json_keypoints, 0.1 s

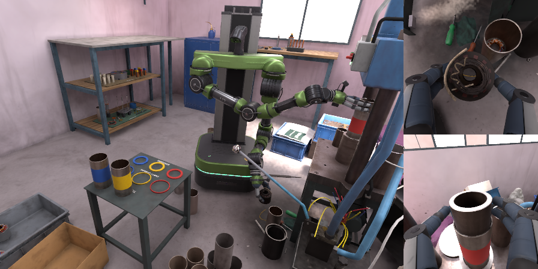R 440 590 790, 41 91 -10, 91 -41 0, 76, tips 0 -47 146, 12 46 146, -12 46 146. L 416 226 173, 12 51 -85, 87 -46 -15, 61, tips 0 39 145, 12 -39 147, -12 -39 147. Base. Camera 1541 -83 1119, -89 -7 -45, -10 99 4
{"right": {"points": [390.5, 481.1, 802.8, 396.0, 609.7, 790.1, 483.6, 570.0, 790.5], "thumb": [0.0, -47.1, 145.7], "index": [11.5, 46.3, 146.4], "middle": [-11.5, 46.1, 146.5]}, "left": {"points": [401.9, 165.6, 276.0, 451.3, 207.6, 167.3, 381.1, 244.9, 179.5], "thumb": [0.0, 38.6, 144.8], "index": [11.5, -38.6, 146.6], "middle": [-11.5, -39.3, 146.6]}, "base": [0.0, 0.0, 0.000]}

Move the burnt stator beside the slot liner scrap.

{"right": {"points": [390.3, 481.0, 802.9, 396.0, 609.5, 790.4, 483.2, 570.0, 790.8], "thumb": [0.0, -47.0, 145.8], "index": [11.5, 46.0, 146.3], "middle": [-11.5, 45.7, 146.5]}, "left": {"points": [452.5, 118.2, 258.8, 505.7, 153.2, 151.9, 451.5, 189.8, 157.0], "thumb": [0.0, 3.2, 133.3], "index": [11.5, -8.9, 139.5], "middle": [-11.5, -8.6, 138.7]}}
